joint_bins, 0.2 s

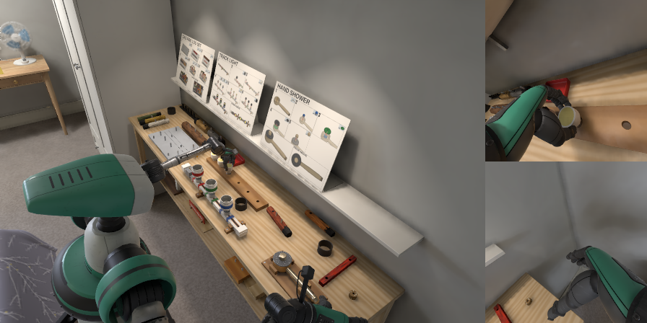R joints -10 61 45 122 44 -73 95, 500 -501 269, 72 25 -64, 34 -94 1, 96, tips 15 -12 123, 21 106 124, 4 106 125, -13 107 122, -28 104 102. L joints 77 37 -48 41 38 -61 33, 718 462 67, 1 0 -100, -85 -52 -1, 35, tips 15 -23 124, 24 -73 125, 6 -73 125, -10 -40 62, -21 -40 56. Torso joints 215. Base. Camera 9 -760 1096, 45 68 -58, 84 -54 1

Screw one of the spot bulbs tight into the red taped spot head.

128 128 128 128 128 128 128 255 128 128 128 128 128 128 128 128 128 128 128 128 128 128 128 130 139 130 151 132 111 129 55 128 128 128 128 128 128 128 128 128 128 128 127 128 129 127 128 128 128 128
